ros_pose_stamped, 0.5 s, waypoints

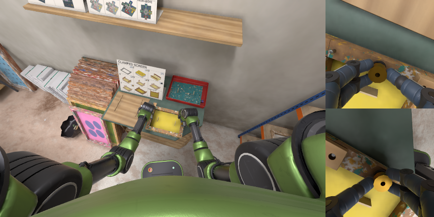R 448 -196 52, -17 -5 -98, -93 -31 18, 16, tips 0 -16 145, 12 17 146, -12 17 147. L 539 57 52, -5 0 -100, 100 -8 -5, 15, tips 0 16 145, 12 -17 147, -12 -16 146. Base. Head -5 62. Camera 98 -6 986, 47 -4 -88, -8 -100 0
right_pose: {position: {x: 0.4480, y: -0.1962, z: 0.0517}, orientation: {x: 0.809, y: -0.582, z: -0.054, w: 0.071}}
right_gripper: {position: 0.0156}
right_thumb: {thumb_x: 0.0000, thumb_y: -0.0157, thumb_z: 0.1449}
right_index: {index_x: 0.0115, index_y: 0.0171, index_z: 0.1464}
right_middle: {middle_x: -0.0115, middle_y: 0.0169, middle_z: 0.1467}
left_pose: {position: {x: 0.5387, y: 0.0572, z: 0.0520}, orientation: {x: -0.733, y: -0.680, z: 0.018, w: 0.020}}
left_gripper: {position: 0.0154}
left_thumb: {thumb_x: 0.0000, thumb_y: 0.0160, thumb_z: 0.1451}
left_index: {index_x: 0.0115, index_y: -0.0172, index_z: 0.1470}
left_middle: {middle_x: -0.0115, middle_y: -0.0157, middle_z: 0.1462}
base: {forward: 0.0000, left: 0.0000, turn_left: 0.000}
head: {pan: -0.081, tilt: 1.079}

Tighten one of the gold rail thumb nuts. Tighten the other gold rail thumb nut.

right_pose: {position: {x: 0.4459, y: -0.1950, z: 0.0551}, orientation: {x: 0.957, y: -0.274, z: -0.025, w: 0.089}}
right_gripper: {position: 0.0318}
right_thumb: {thumb_x: 0.0000, thumb_y: -0.0252, thumb_z: 0.1450}
right_index: {index_x: 0.0115, index_y: 0.0254, index_z: 0.1465}
right_middle: {middle_x: -0.0115, middle_y: 0.0251, middle_z: 0.1468}
left_pose: {position: {x: 0.5374, y: 0.0592, z: 0.0535}, orientation: {x: -0.462, y: -0.886, z: 0.026, w: 0.013}}
left_gripper: {position: 0.0313}
left_thumb: {thumb_x: 0.0000, thumb_y: 0.0240, thumb_z: 0.1453}
left_index: {index_x: 0.0115, index_y: -0.0247, index_z: 0.1472}
left_middle: {middle_x: -0.0115, middle_y: -0.0234, middle_z: 0.1463}
base: {forward: 0.0001, left: -0.0001, turn_left: 0.000}
